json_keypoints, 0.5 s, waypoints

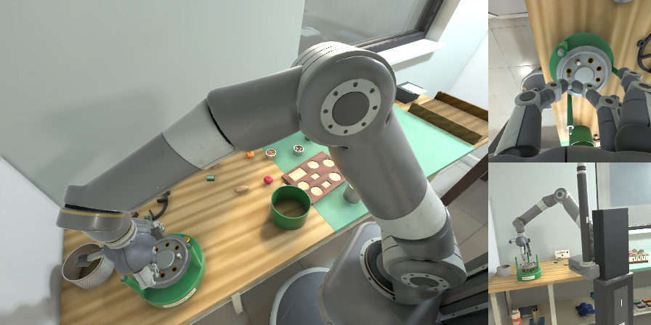R 510 373 187, 2 -1 -100, 89 -46 2, 4, tips 0 -14 175, 30 95 176, 0 13 178, -30 95 176. Camera 184 353 767, 48 -50 -72, -74 -67 -4
{"arm": {"points": [508.4, 374.8, 307.2, 500.0, 378.6, 187.0, 521.0, 367.6, 187.5], "thumb": [0.0, -14.1, 175.3], "index": [30.3, 94.6, 176.2], "middle": [0.0, 13.0, 177.6], "ring": [-30.3, 94.6, 176.2]}}

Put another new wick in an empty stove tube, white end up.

{"arm": {"points": [507.6, 374.0, 298.9, 501.3, 377.7, 178.7, 519.1, 368.5, 179.2], "thumb": [0.0, -4.5, 171.4], "index": [30.3, 94.3, 176.4], "middle": [0.0, -5.0, 169.6], "ring": [-30.3, 94.3, 176.4]}}
